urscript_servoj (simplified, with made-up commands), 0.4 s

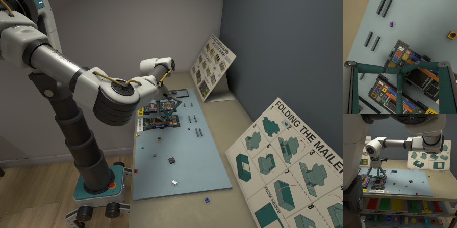R joints 58 28 -85 97 -132 79 71, 482 -14 13, 24 0 -97, -97 -1 -24, 7, tips 0 -8 166, 10 5 168, -10 5 168. Torso joints 522. Base. Camera 432 -774 633, 6 79 -61, 99 -11 -4
servoj([1.0139, 0.4849, -1.4796, 1.6958, -2.3101, 1.3808, 1.2360])
rq_move(245)
set_thumb([0.000, -0.008, 0.166])
set_index([0.010, 0.005, 0.168])
set_middle([-0.010, 0.005, 0.168])
set_torso([0.522])
set_base([0.000, 0.000, 0.0000])

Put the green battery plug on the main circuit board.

servoj([1.0081, 0.4836, -1.4846, 1.6920, -2.3256, 1.3705, 1.2373])
rq_move(250)
set_index([0.007, 0.005, 0.166])
set_middle([-0.007, 0.004, 0.166])
set_base([0.000, 0.000, 0.0001])
